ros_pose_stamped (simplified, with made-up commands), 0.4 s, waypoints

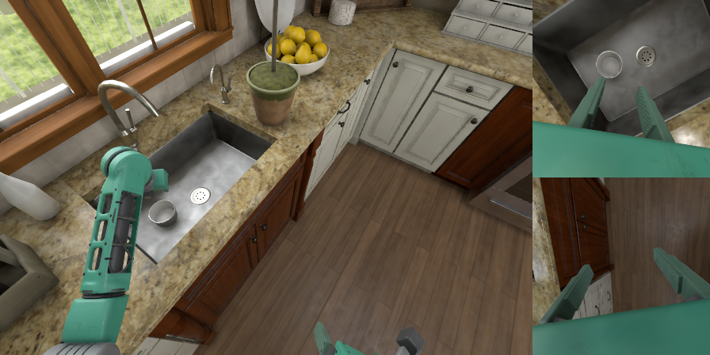R 344 -96 1085, 38 16 -91, 3 -99 -16, 104. L 490 531 973, 25 29 -92, 60 -79 -9, 50. Base. Camera 265 32 1636, 52 26 -82, 45 -89 0
right_pose: {position: {x: 0.3436, y: -0.0957, z: 1.0855}, orientation: {x: -0.978, y: -0.001, z: -0.192, w: 0.080}}
right_gripper: {position: 0.1040}
left_pose: {position: {x: 0.4899, y: 0.5310, z: 0.9729}, orientation: {x: -0.932, y: -0.305, z: -0.167, w: 0.103}}
left_gripper: {position: 0.0500}
base: {forward: 0.0000, left: 0.0000, turn_left: 0.000}

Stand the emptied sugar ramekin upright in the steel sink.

right_pose: {position: {x: 0.3428, y: -0.0954, z: 1.0847}, orientation: {x: -0.978, y: -0.001, z: -0.192, w: 0.080}}
left_pose: {position: {x: 0.4908, y: 0.5303, z: 0.9752}, orientation: {x: -0.933, y: -0.302, z: -0.166, w: 0.101}}
base: {forward: 0.0001, left: 0.0002, turn_left: 0.001}
